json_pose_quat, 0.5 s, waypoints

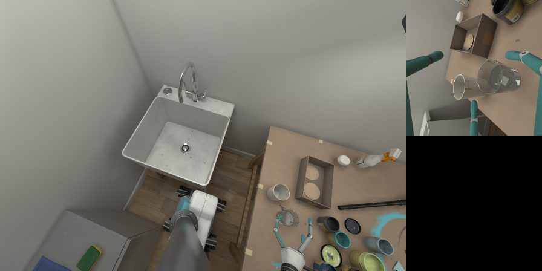R 493 138 921, 32 82 -48, -26 -41 -87, 130, tips 0 -71 199, 62 35 199, -62 36 199. Base. Head 109 64. Camera 61 51 1762, -14 41 -90, 95 32 0
{"arm": {"position": [0.493, 0.138, 0.921], "rotation": [0.505, -0.837, 0.199, -0.068], "gripper": 0.130, "thumb": [0.000, -0.071, 0.199], "index": [0.062, 0.035, 0.199], "middle": [-0.062, 0.036, 0.199]}, "base": [0.000, 0.000, 0.000], "head": [1.895, 1.125]}

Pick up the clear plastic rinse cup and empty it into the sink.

{"arm": {"position": [0.477, 0.122, 0.905], "rotation": [0.510, -0.850, 0.115, -0.068], "index": [0.062, 0.036, 0.199]}}
